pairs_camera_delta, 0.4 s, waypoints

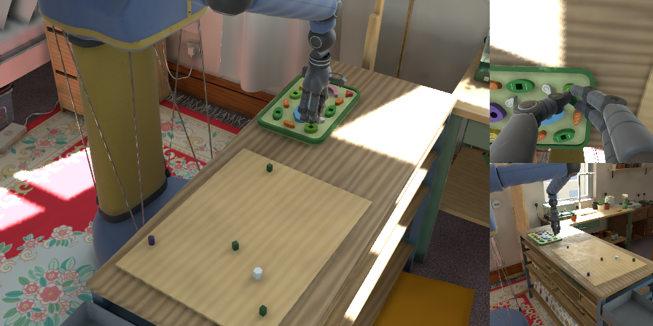R 210 -144 1952, -1 78 63, -54 53 -66, 0, tips 0 -12 177, 15 7 176, -15 15 179. Base. Camera 1185, 1 -78 -63

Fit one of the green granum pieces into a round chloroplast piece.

position x=+0 y=+8 z=+7 rotation rx=+0.2 ry=-0.7 rz=-0.5 grip=-1 thumb thumb_x=+0 thumb_y=+5 thumb_z=-2 index index_x=+0 index_y=+0 index_z=+0 middle middle_x=+0 middle_y=-7 middle_z=-2 | base forward=+0 left=+0 turn_left=+0.0
